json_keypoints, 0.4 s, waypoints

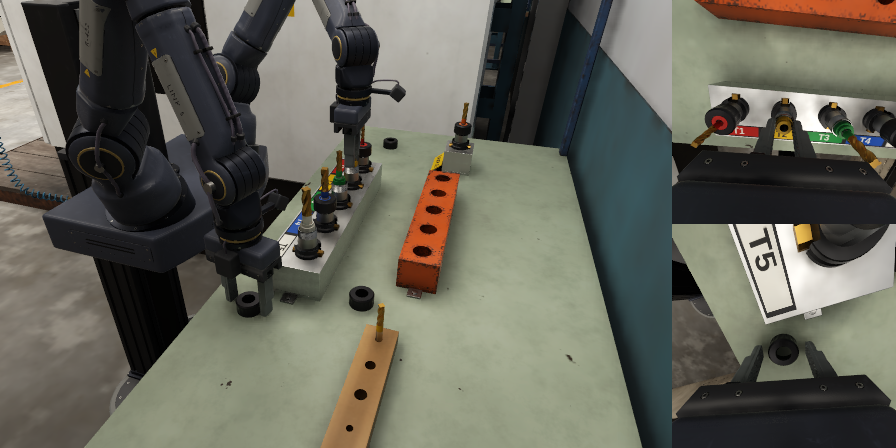R 338 -278 871, 0 0 -100, 98 -20 0, 60. L 400 89 976, 0 0 -100, 1 -100 0, 24. Base. Camera 648 -771 1369, -26 81 -53, 95 32 1
{"right": {"points": [338.1, -277.8, 990.6, 299.0, -270.5, 870.5, 377.8, -286.2, 870.7]}, "left": {"points": [400.8, 88.6, 1095.8, 400.5, 66.8, 975.8, 400.1, 110.9, 975.8]}, "base": [0.0, 0.0, 0.000]}

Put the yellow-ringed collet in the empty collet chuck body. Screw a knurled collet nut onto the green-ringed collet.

{"right": {"points": [337.8, -277.7, 990.2, 317.0, -274.0, 870.2, 359.2, -282.4, 870.3]}, "left": {"points": [401.7, 88.6, 1095.0, 401.4, 57.7, 974.9, 400.8, 120.4, 975.1]}}
